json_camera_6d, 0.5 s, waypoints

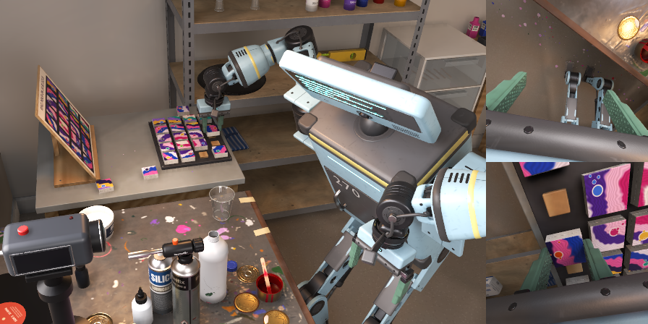R -112 -124 1846, -9 72 69, -95 13 -27, 45. L 280 248 1078, -6 80 59, -61 -50 62, 110. Base. Camera 1026, 5 -81 -58
{"right": {"position": [-0.112, -0.124, 1.846], "rotation": [0.286, 0.682, -0.673, -0.954, 0.134, -0.268], "gripper": 0.045}, "left": {"position": [0.280, 0.248, 1.078], "rotation": [-0.790, 0.325, -0.521, -0.611, -0.498, 0.616], "gripper": 0.110}, "base": [0.000, 0.000, 0.000]}

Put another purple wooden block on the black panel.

{"right": {"position": [-0.114, -0.110, 1.855], "rotation": [0.285, 0.683, -0.673, -0.954, 0.133, -0.269], "gripper": 0.033}, "left": {"position": [0.280, 0.248, 1.078], "rotation": [-0.790, 0.325, -0.521, -0.611, -0.498, 0.616], "gripper": 0.110}, "base": [0.000, 0.000, 0.000]}
